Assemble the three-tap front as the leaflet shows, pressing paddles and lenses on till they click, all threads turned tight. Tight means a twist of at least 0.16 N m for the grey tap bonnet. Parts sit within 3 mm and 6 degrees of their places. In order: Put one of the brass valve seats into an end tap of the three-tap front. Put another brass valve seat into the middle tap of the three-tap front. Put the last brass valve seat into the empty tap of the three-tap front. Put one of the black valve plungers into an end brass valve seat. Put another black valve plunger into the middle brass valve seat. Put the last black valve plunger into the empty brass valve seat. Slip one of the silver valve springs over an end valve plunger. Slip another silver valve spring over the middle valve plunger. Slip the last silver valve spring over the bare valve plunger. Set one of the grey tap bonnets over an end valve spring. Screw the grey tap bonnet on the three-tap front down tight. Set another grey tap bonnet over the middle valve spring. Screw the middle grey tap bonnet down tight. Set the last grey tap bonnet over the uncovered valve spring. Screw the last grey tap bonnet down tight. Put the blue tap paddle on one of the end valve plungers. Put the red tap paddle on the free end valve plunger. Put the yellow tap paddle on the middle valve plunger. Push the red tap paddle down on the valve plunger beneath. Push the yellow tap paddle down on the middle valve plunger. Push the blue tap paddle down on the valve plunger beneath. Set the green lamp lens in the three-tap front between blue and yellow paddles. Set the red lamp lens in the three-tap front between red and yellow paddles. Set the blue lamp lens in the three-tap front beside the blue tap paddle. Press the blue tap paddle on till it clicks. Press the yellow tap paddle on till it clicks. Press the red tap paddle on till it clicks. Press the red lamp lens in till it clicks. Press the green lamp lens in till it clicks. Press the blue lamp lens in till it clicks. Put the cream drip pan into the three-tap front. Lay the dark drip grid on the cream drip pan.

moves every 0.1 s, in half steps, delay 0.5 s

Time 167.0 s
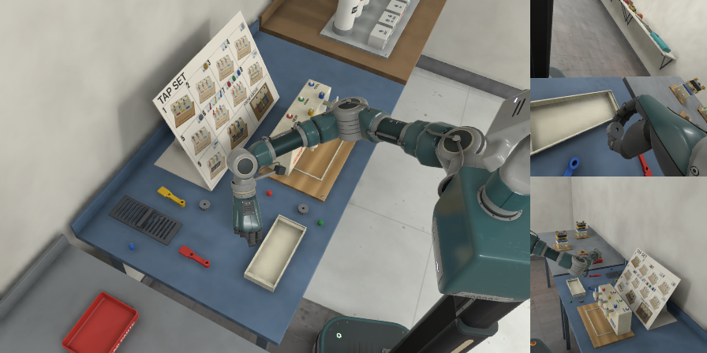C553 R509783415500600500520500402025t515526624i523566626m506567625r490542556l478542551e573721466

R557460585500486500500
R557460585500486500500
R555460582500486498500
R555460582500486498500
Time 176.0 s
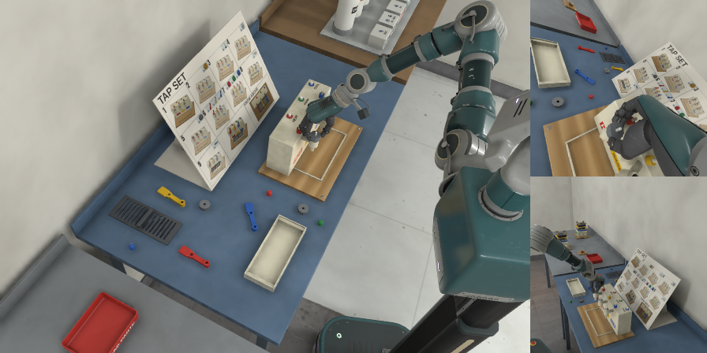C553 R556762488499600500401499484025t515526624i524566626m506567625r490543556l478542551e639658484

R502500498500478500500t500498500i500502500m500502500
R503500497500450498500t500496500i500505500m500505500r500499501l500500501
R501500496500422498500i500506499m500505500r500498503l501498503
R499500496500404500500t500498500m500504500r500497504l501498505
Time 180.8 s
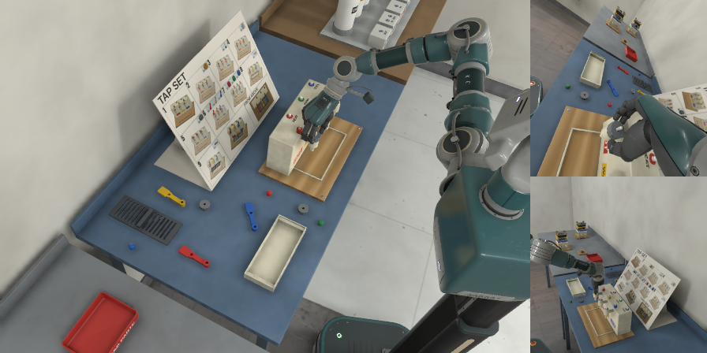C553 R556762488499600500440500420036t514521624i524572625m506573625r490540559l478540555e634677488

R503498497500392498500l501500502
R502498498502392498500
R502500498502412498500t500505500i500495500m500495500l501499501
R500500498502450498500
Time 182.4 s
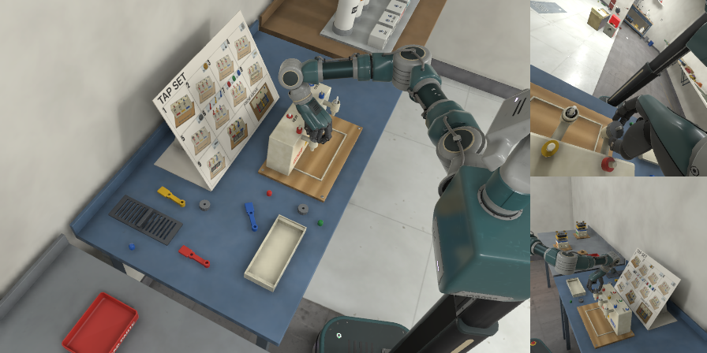C553 R556762488500600501567500426025t514527624i524567625m506567625r490540564l479540557e613694489

R503502495502614502500r500501497l500501498
R503502495500614502500
R503502495500606500500
R503502495500590500500r500501499l500501499
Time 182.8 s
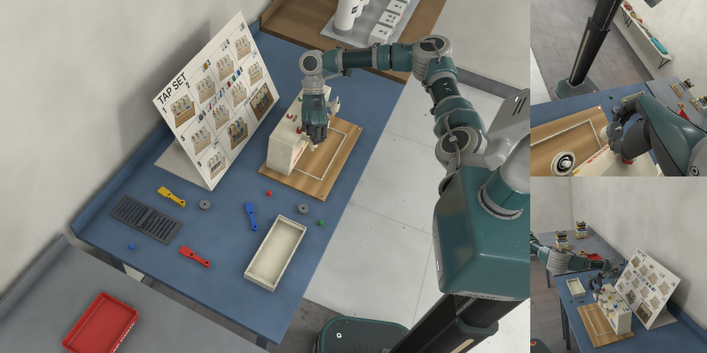C553 R556762488501600500492500400025t514526624i524567625m506566625r490540560l479540555e627683490

R503502497502580500500
R503502495502560500500
R501502494502530500500t504520494r499501499l500501499
hold
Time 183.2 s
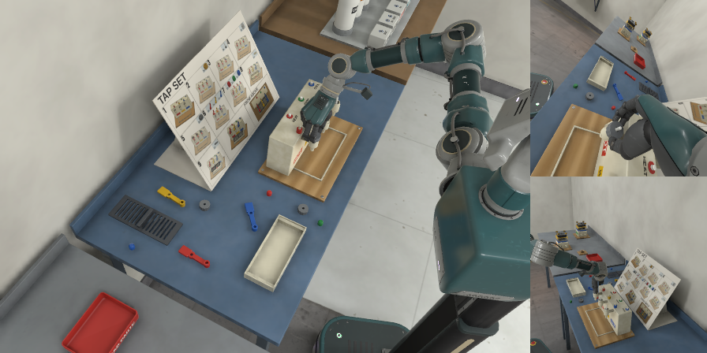C553 R556762488500600500428500431025t514526624i524567625m506566625r490541558l479541552e638673487

hold
R501502494500498500500
hold
hold
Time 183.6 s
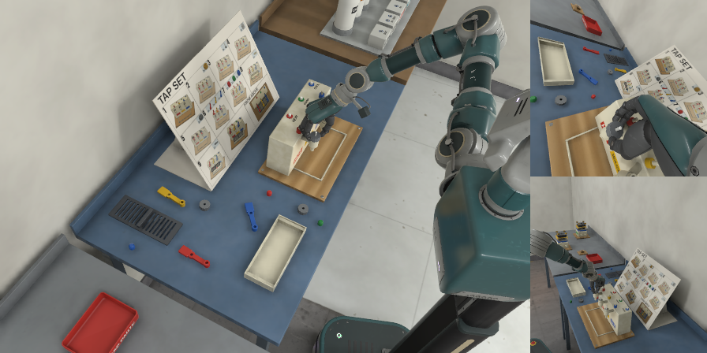C553 R556762488500600500401500484025t514527624i524567625m506566625r490541557l478542552e640660484

hold
R501502494500500500500t501510498i499495499m500495499
Rt500501500i500500501m500499500
R501500494t500499500i500501500m500501500
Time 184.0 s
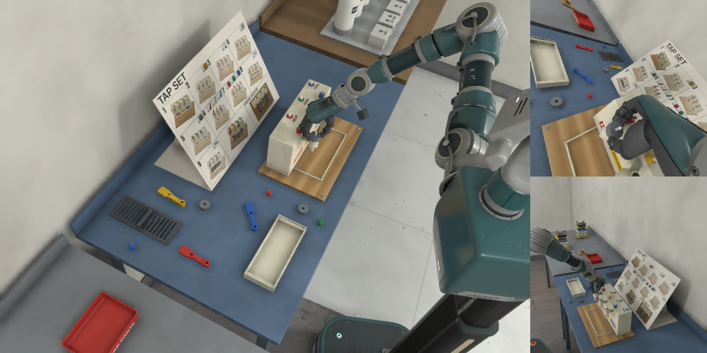C553 R556762488499600500401499485025t515526624i524567625m506566625r490542556l478542551e640660484

R501502494500494498500t500499500i500502500m500502500
R501502494500488498500t500498500m500502500
R501500494500478500500t500498500i500503500m500503500
R501500496500452500500t501496500m500503500e506544510
R499500496500426500500t501498500
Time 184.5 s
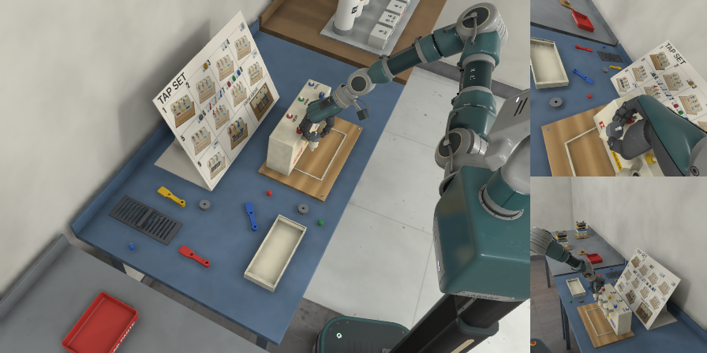C553 R556762488499600500401499486027t515525624i524568626m506567625r490542556l478542551e640660484

R498498498500406500500m500502500
R498498498500396500500t500499500i500501500r500498503l500500503
R500498498500392500500r500498506l500499504
R500498498500390500500t499499500i500501500l501497506
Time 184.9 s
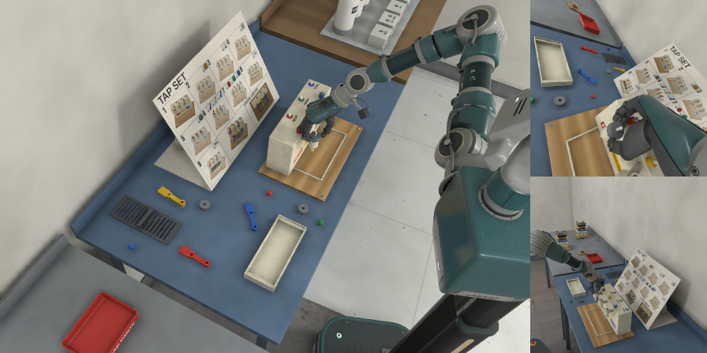C553 R556762488500600500403500474033t515523624i524571625m506571625r490542556l478542551e642665485

R500498498500390498500l501498503
R502500498502390498500r500500502
R502500498502390498500r500500502l500500502
R502500498502390498500
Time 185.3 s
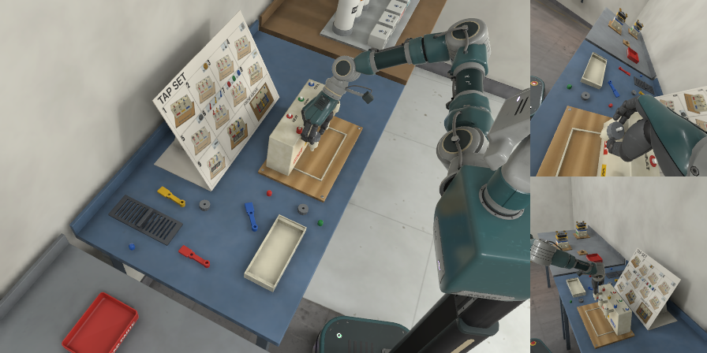C553 R556763488499600500442500418037t516521624i524572625m506573625r490541558l478542552e633678489

R502500498500392498500r500500502
R502500498500392498500i500499500m500499500r500500502l501499502
R500498498502416498500t500505500i500495500m500495500
R500498498502454498500
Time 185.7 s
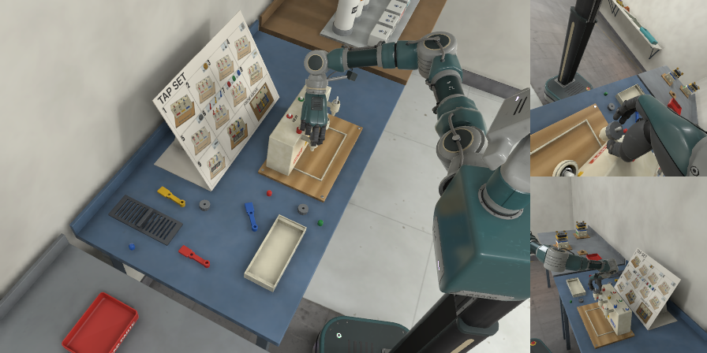C553 R555762488499600500519500402038t515520624i524573625m506573625r490540563l478540556e618689490

Ri500495500m500495500
R502500498502500500500t500504500i499500500m500494500
R502500498502506500500t500499500i500499500m500499500
R502500498502508500500t501507498i499495499m500496498r500501499l500500499
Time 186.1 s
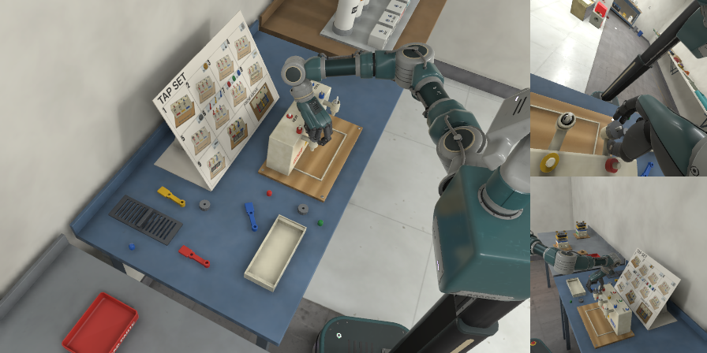C553 R555762488500600499582500443037t515520624i524572625m506573625r490540565l479539559e609695489

R502502498500532500500t502515496i499490498m500493497r500500497l500500497
R502500498500570500500t502521494i499489497m500490496l501500497
R502500498500598500500r500500497
R504500499502610500500i499489497m499489496r500500497l501501497
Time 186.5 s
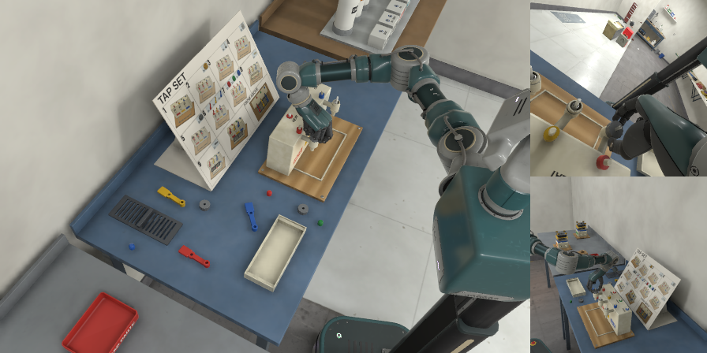C553 R555762488500600500588500453029t515525624i524569626m506568626r490540566l479539560e608695489

R505502497502614502500t504520494
R503502497500616502500r500500497l500500498
R503502497500616502500r500501497l500500498
R503502497500614500500e574438492
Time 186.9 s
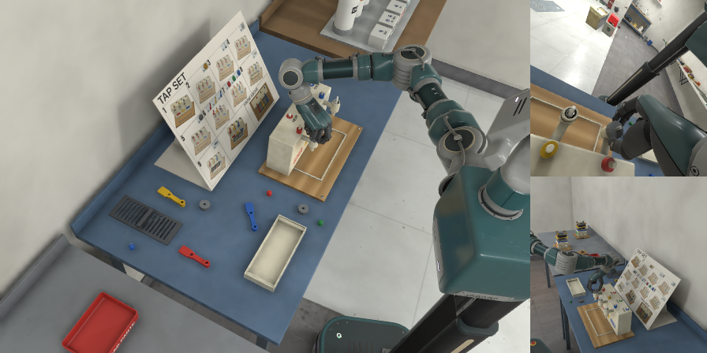C553 R555762488500600500573500432026t514526624i524567625m507567625r490540563l479539557e610694489

R503502495500614500500
R503502495500614502500i498490497r500501498l500501498
R503502495500604502500
R503502495500590502500
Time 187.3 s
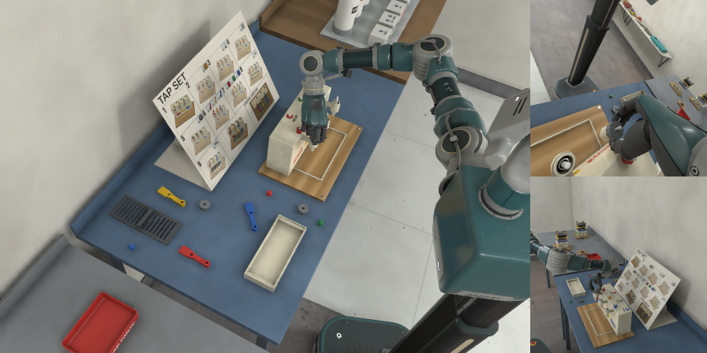C553 R555762488500600501491501400025t514526624i524567625m506566625r490540560l479539554e627682490

R503502495500580500500t505521494m500491497r500501499l500501499
R503502495500560500500t503510498i499495499m500495499r500501500
R501502494500532502500t500499500i500499500m500499500r500500501l500500501
Ri500501500m500501500r500499501l500499501
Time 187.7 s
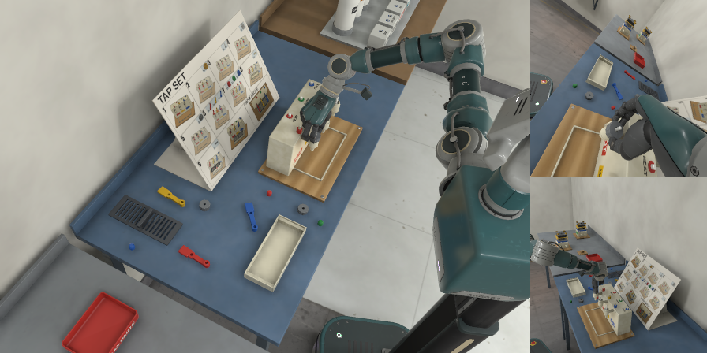C553 R556762488500600501421501439025t514526624i524567625m506566625r490541557l479540552e640670486

R501502494500498500500t500499500i500502500
R501502494500492500500t501499500i500502500m500502500
R501500494500486500500t501498500i500503500m500503500
R501500496500468500500t501496500i500503500m500504500
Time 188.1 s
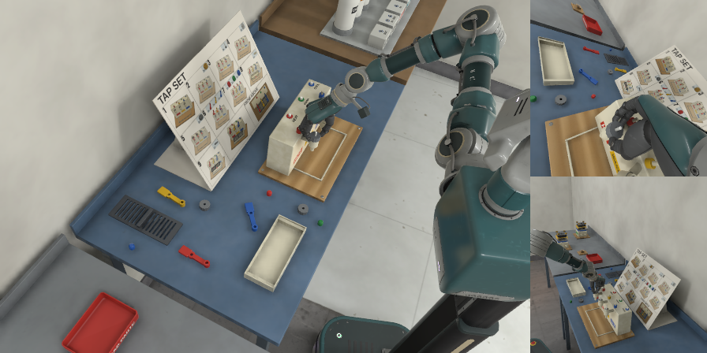C553 R556762488500600501401500484026t514526624i524567625m506567625r490542556l478541551e639660484

R501500496500438498500m500503499
R498498498500414500500t500499500i500502500m500502499
R498498498500402500500m500501500r500499504l501500502
R500498498500398500500t501500500l501499505
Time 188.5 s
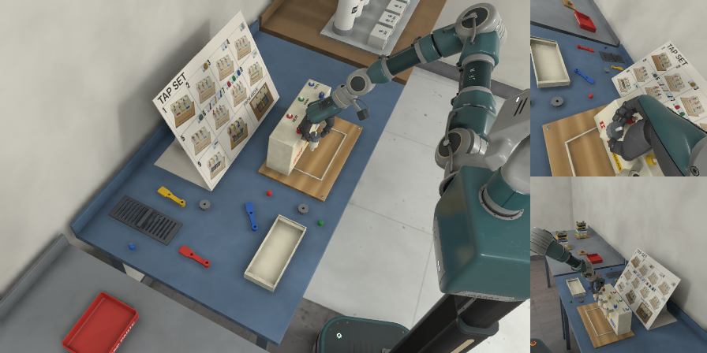C553 R556763488499600500401499483030t513524624i524569625m506568625r490541557l478540552e640661484

R500498498500396500500
R500498498500394498500r499501504
R502500498500394498500l500500502
R502500498500396498500r500501503
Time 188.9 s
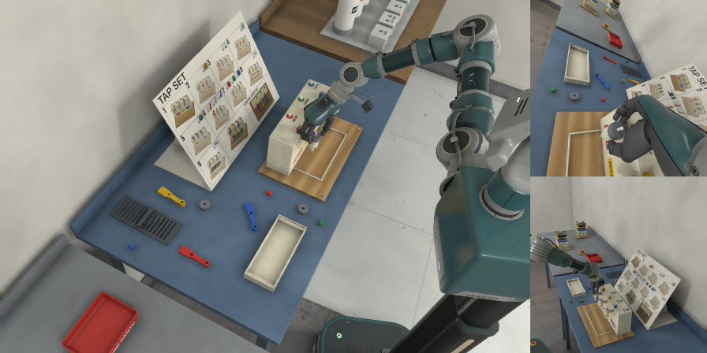C553 R556763488500600500416500446037t514520624i524572625m506572625r490541557l478540552e641671486

R502498498500396498500r500500502l500500502
R502498498502406498500t500503500i500496500m500496500r500499502
R502500498502440498500t500504500i500495500m500495500
R503500497502476498500i500495500m500495500
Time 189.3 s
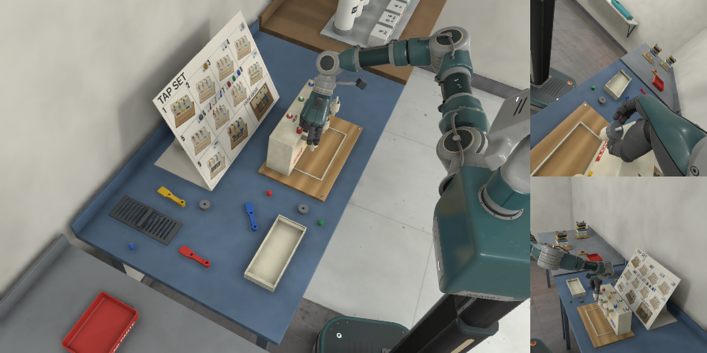C553 R556763488499600500486500401037t515521624i524573625m506573625r490540563l479539557e624685490

Rt500503500i500495500m500495500
R502500498500504500500t501500500i499499500m500499500
R502500498500508500500t501509499i499496499m500497499r500500499l501500499
R502500498500520500500t502517496i499492498m500493497r500500497l501500497
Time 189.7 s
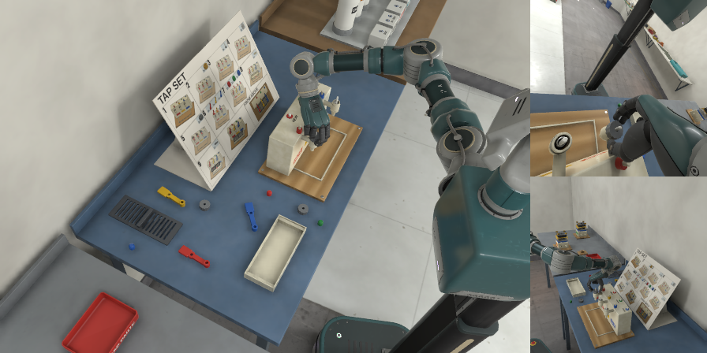C553 R555763488499600500553500415034t515522624i524571625m506571625r490540566l478539559e614692490

R502500498502554500500t502520494i499490497m500490496
R503500497502586500500r500500497
R503500497500602500500t502520495i498488497m500489497r500500497l501500498
R503500497500608502500i498489497l501501498
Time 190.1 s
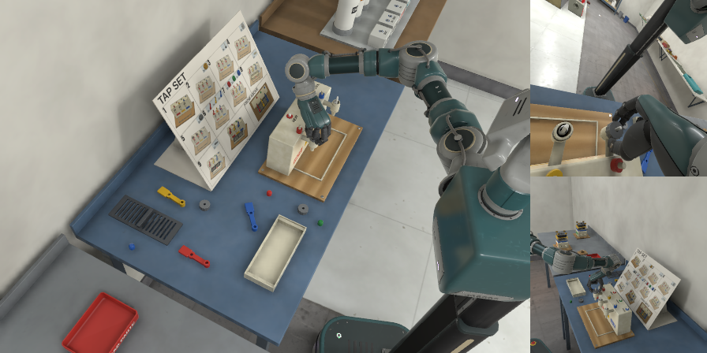C553 R556763488500600500555500417030t515523624i524568626m506568626r490540566l478539559e613692489

R503500497500610502500t504520494r500500497l500501498
R503500497500610502500t504521494r500501497l500500498
R503502497500610500500e563442484
R503502497500606500500m499490496r500501498l500501498
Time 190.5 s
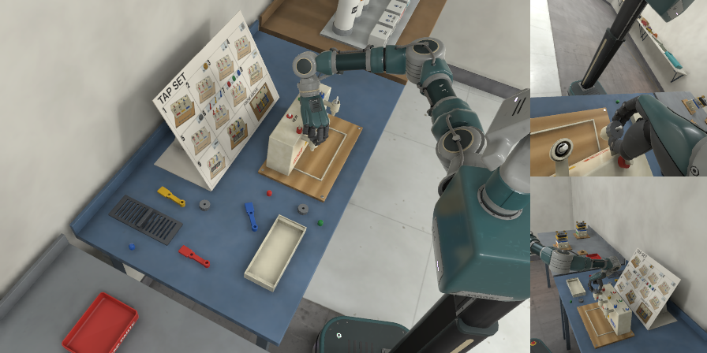C553 R556763488500600501514501401026t514526624i524566625m506567625r490540562l479539556e622687490

R503500497500594502500
R503502497502582500500
R501502496502566500500t505520494r500501499l500501499
R501500494500536502500
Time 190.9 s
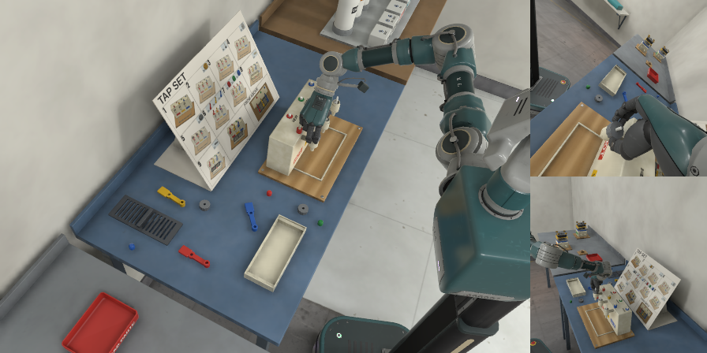C553 R556763488500600500439500421025t513526624i524566625m506566625r490540559l479540553e637674488

R501500494500512502500
Rr499501499
hold
Rt503514497i499493499m500493498r500501500
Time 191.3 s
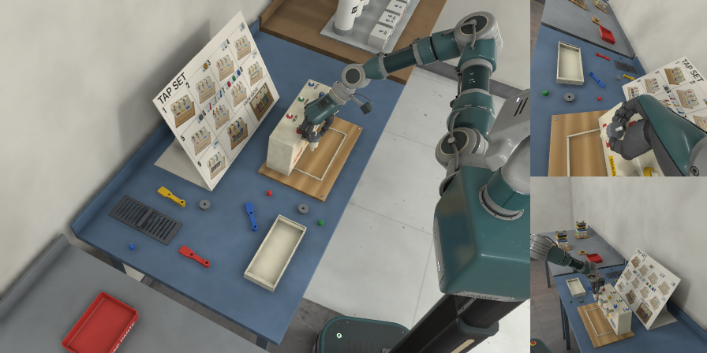C553 R556763488500600500403500474025t513526624i524566625m505566625r490541557l478541552e640662484

R501500496500502498500t501503500i500498500m500498500r501500500
Rt500499500i500501500m500501500
R501500496500498500500t500499500m500501500r500499500
R501500496500494500500t500499500i500502500m500502500
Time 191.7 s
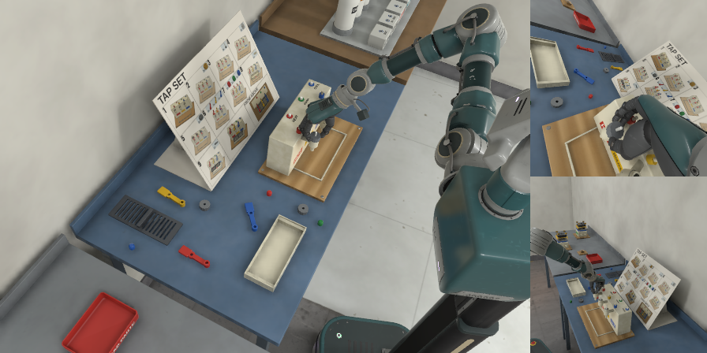C553 R556763488499600500401499485025t514526624i524566625m505566625r490542556l478542551e640661484

R501500496500488500500t501498500i500502500m500502500
R501500496500476500500t501496500i500505500m500505500r500499502l500499501
R500500498500448500500m501505499r500500504l501497503
R500498498500422500500t501498500r500499503l501498505
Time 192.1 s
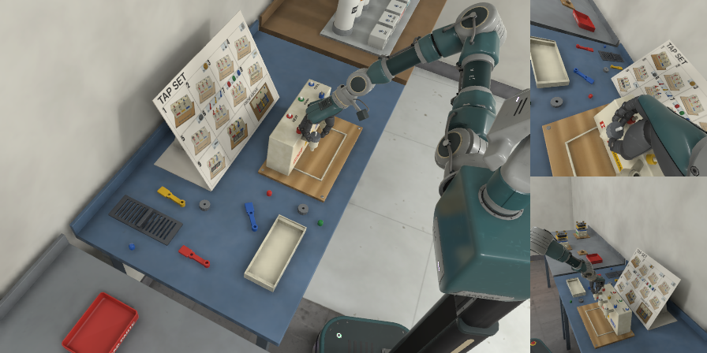C553 R556763488500600500401500485029t513524624i524567626m505568626r491542556l478542551e640660484

R498498498500406500500m501501500r500499506l500499503
R498498498500398500500l500500502
R498498498500394500500m500499500r500500504l500500502
R500498498500394500500
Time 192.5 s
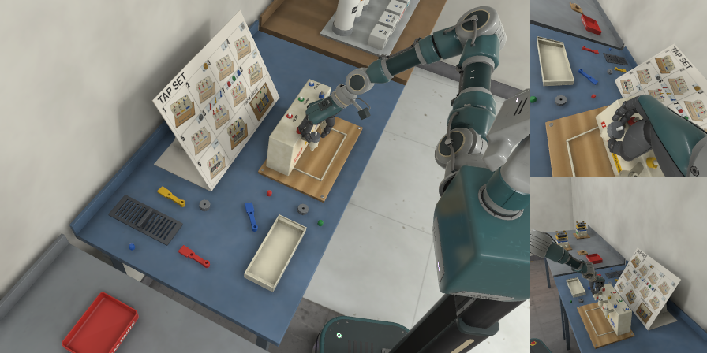C553 R556763488500600500404500471035t514521624i524571626m505572626r490541558l478541552e642667485

R502500498500396498500r500500502l500500502
R502500498500396498500l500500502
R502500498502394498500
R502498498502398498500t500502500i499497500m500498500l501500501
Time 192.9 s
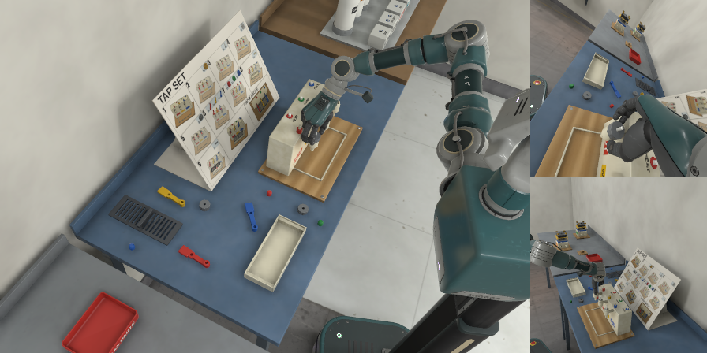C553 R556763488499600500445500417039t515520624i524573626m506574625r491540564l478539556e633679489

R502498498502430498500t500505500i499494500m500495500
R502500498500468498500i500494500
Rt500504500i500494500m500495500
R502500498502502500500t500504500i500500499m500495500
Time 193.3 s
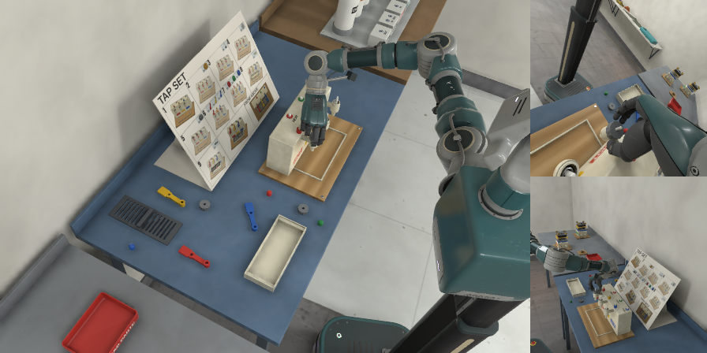C553 R556763488499600500518500402038t515520624i524573626m506573625r491540566l478539558e618689490

R502500498502506500500t501500500i500498499m500501500
R502500498500512500500t501507499i499494499m500497499r500500499
R502500498500542500500t501515496i499490498m500494497r500500497l500500498
R503500497502578500500t502518495i499489497m500491497
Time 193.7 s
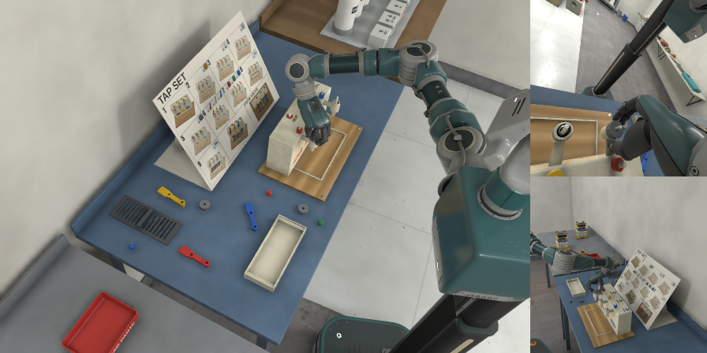C553 R556763488500600500557500418030t515524624i524569626m506569625r491540566l479539559e613692489

R503500497502600500500t502519494i498488497m499491497r500500497l500500497
R503500497500608500500t503520494r500500497
R503500497500610502500l501500498
R503500497500610502500r500500497l501501498
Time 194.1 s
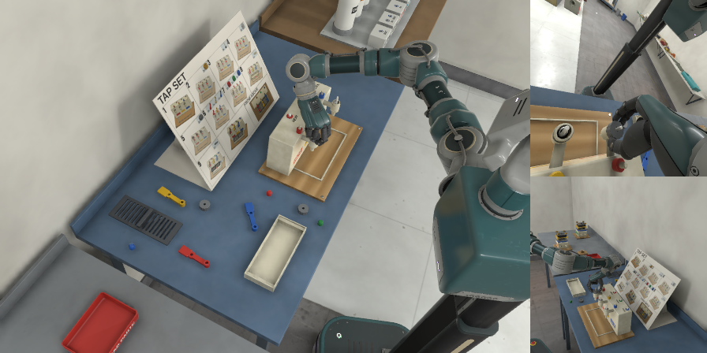C553 R556763488500600500550500414028t515525624i524567626m506568625r491540566l479539559e615691490

R501500496500610502500e567442484
R501500496500610502500t504519495r499500497l500500498
R501500496500598502500
R503502497500582500500t504520494r500501498l500500498
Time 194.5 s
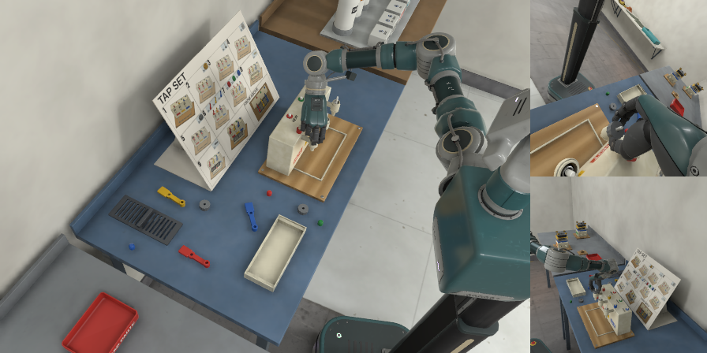C553 R556763488501600501480501402025t514526624i524567626m506567625r491540562l479539556e629681489

R503500497502572500500t503516496i499491498m500493498r500501499
R501500496502548500500t501506499i500496499m500497499l500501500
R501500496500520500500t500499500i499500500m500501500r500499501l500500501
R501500496500502500500t500499500i500501500
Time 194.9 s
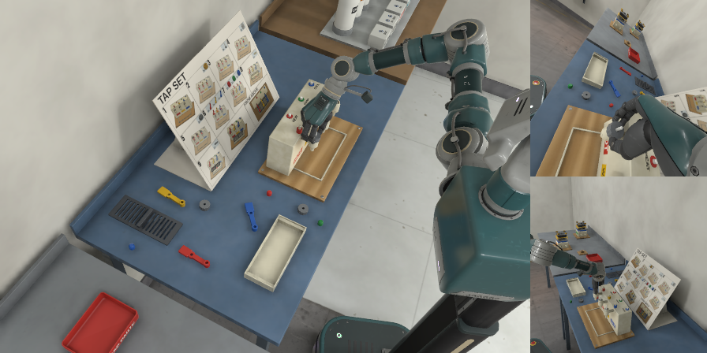C553 R556763488500600500422500438025t514526624i524566626m505567625r491540559l479540554e639672487

R501500496500494500500t501499500i500502500m500502500
R501500496500490500500t501498500i500502500m500502500
R500500498500482500500t501496500i500506500m500504500r500500501l500500501
R501500496500456500500t501496500m500504500r500500502l500500502
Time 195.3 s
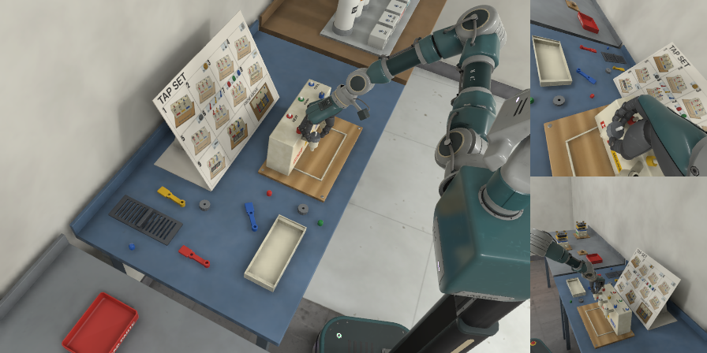C553 R556763488500600501401500484026t513526624i524567626m505567625r490540558l479540552e640661484

R499500496500428500500i500503499r500501505
R498498498500408500500t501499500m501501500l500500502
R500498498500400500500r500501503
R500498498500396500500r500500502l500500502
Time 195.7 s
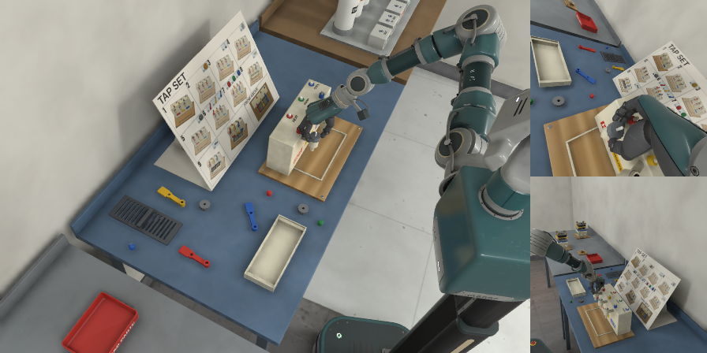C553 R556763488500600500402500482031t514524624i524569626m505570625r490539559l479540553e641662484

R500498498500394500500r500500502
R500500498500394498500l500500502
R500500498502396498500
R502500498502396498500l501499502
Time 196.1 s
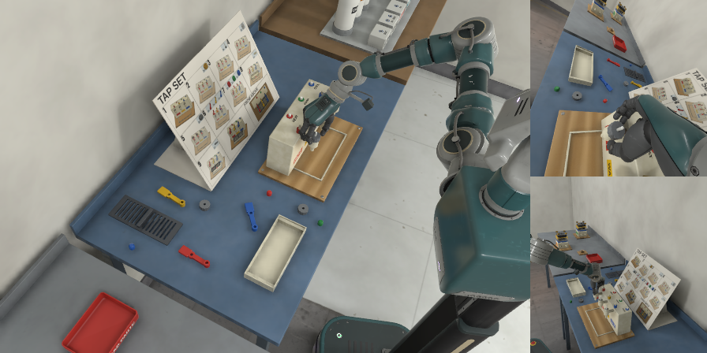C553 R556763488500600500420500440038t515520624i524574625m506573625r491540563l478540555e640673487

R502498498500396498500
R502498498500418498500t500504500i500496500m500495500
R502500498502456498500
R504500499502486498500t500504500m500495500
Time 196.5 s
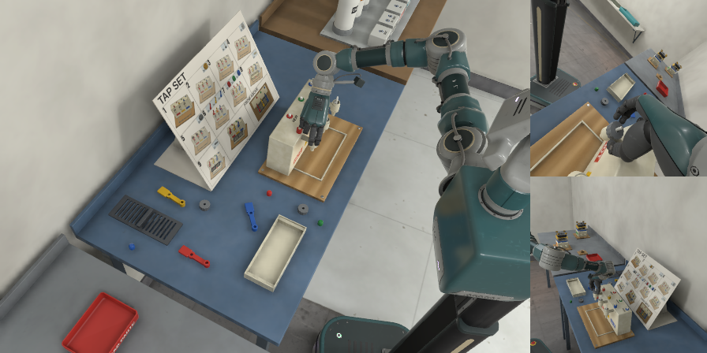C553 R556763488499600500484500401038t515520624i524574625m506573625r491540565l478540557e627684490

Rt500503500i500496500m500495500
R502500498500506500500t500503500m499500500
R502500498500510500500t500499500i500496500m500501500
R502500498502532500500t501505499i499499500m500497499
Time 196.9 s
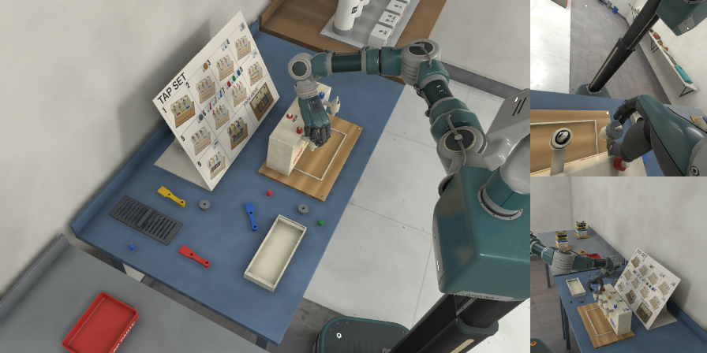C553 R555763488500600500555500416034t515522624i524572625m506571625r491540566l479539559e613692490

R503500497502568500500t502513497i499496499m500492497r499500498l500500498
R503500497500594500500t502520495i498492498m500489497r500500497
R503500497500606502500t502516496i499493498m500492497r500500497l501500497
R503500497500610502500t502518495i499492498m500491497r500500497
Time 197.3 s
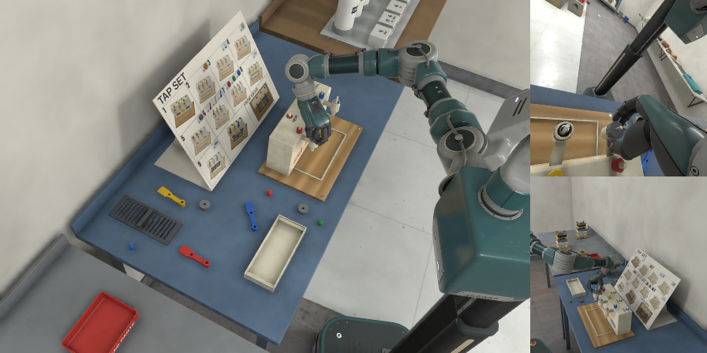C553 R556763488500600500555500416029t515524624i524568625m506569626r491540566l479539559e613692490

R503500497500610502500t503520494m499490496r500500497l501501498
R503500497500610500500i499492498r500500497l500500498e569448487
R503500495500612500500r500500497l500500498
R503500495500602502500l500500498
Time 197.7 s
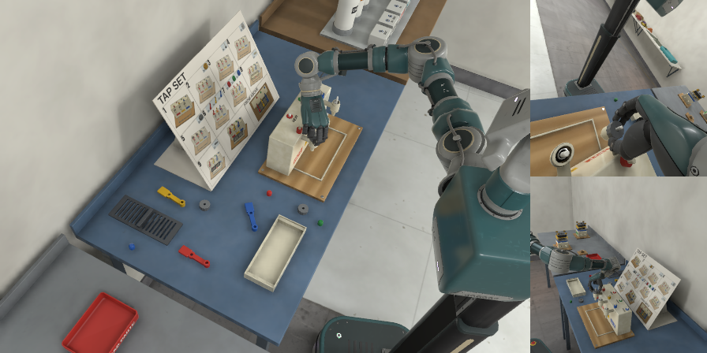C553 R556763488500600501516501401027t514526624i524568625m506567625r490540564l479539558e620688490

R503500495500586502500m500490497r500501498l500501498
R501502496502574500500
R501500496500556500500
R501500494500528502500t503518495i499491497r499501499l500501499
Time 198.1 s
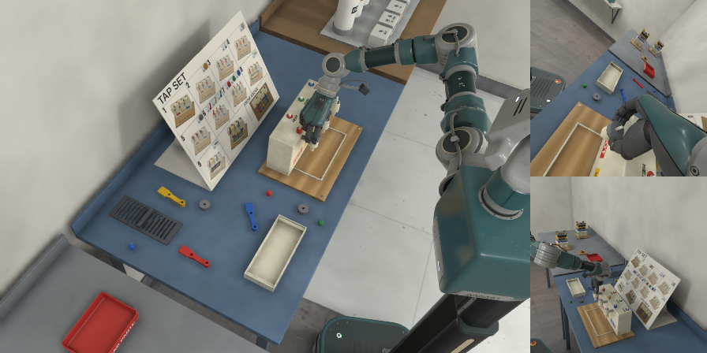C553 R556763488501600501433501426026t514526624i524567625m506567625r491540560l479540555e639674487

hold
hold
R499500494500502500500t502514496i499493498m500492497r500501499
Rt501505499i500498500m500497499r501500500
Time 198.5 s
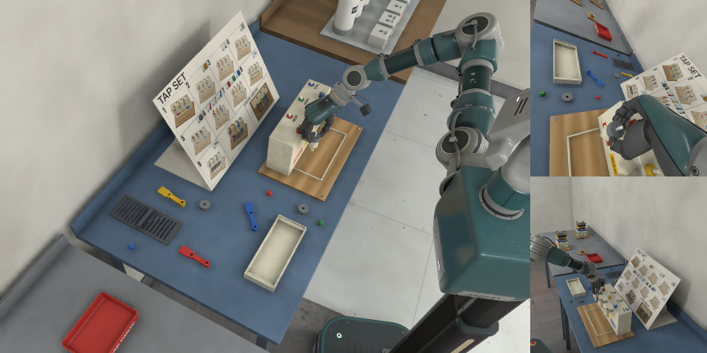C553 R556763488500600501403500477026t514527624i524568625m506567625r491541558l479540552e641663484

R499500496500500500500t500499500i500501500m500501500
R501500496500494500500i500501500m500501500r500499501
R501500496500488500500t501499500i500502500m500502500
R501500496500480500500t501498500i500502500m500502500
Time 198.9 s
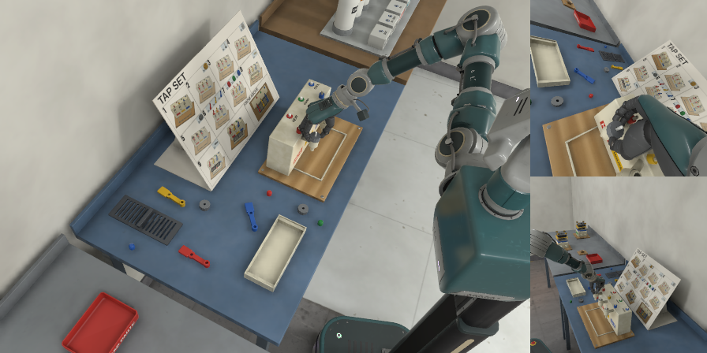C553 R556763488499600500401499484026t514527624i524568625m506567626r490541557l478541552e641662484

R501500496502454500500t501497500i500503500m500503500
R498498498502426500500t500497500i500502500
R498498498500408500500i500501500
R498498500500400500500t500499500m500502500r500500502l500498502
